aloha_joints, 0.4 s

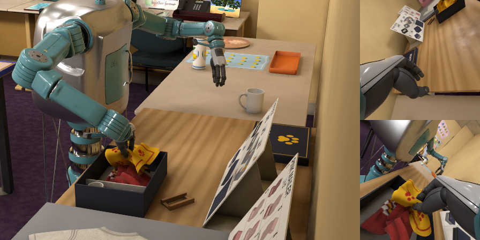R joints 111 86 -130 90 -31 75 66, 339 -395 120, -2 31 -95, -7 95 31, 0, tips 14 34 125, 19 49 125, 4 48 125. L joints 40 64 -29 111 87 -68 -27, 460 288 151, 0 0 -100, -54 84 0, 29, tips 15 -25 124, 21 -69 125, 4 -69 125. Torso joints 282. Base. Camera 943 -1842 865, -27 89 -38, 95 30 2
[0.690, 1.122, -0.514, 1.931, 1.519, -1.185, -0.468, 0.30, 0.015, -0.025, 0.124, 0.021, -0.069, 0.125, 0.004, -0.069, 0.125, 1.940, 1.501, -2.273, 1.574, -0.548, 1.311, 1.160, 0.00, 0.014, 0.034, 0.125, 0.019, 0.049, 0.125, 0.004, 0.048, 0.125, 0.282, 0.000, 0.000, 0.000]

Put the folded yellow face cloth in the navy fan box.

[0.690, 1.121, -0.514, 1.930, 1.519, -1.185, -0.469, 0.30, 0.015, -0.025, 0.124, 0.021, -0.070, 0.125, 0.004, -0.069, 0.125, 1.544, 1.311, -2.147, 1.104, -0.273, 1.539, 0.805, 0.00, 0.017, 0.054, 0.118, 0.019, 0.038, 0.121, 0.005, 0.043, 0.123, 0.282, 0.000, 0.000, 0.000]
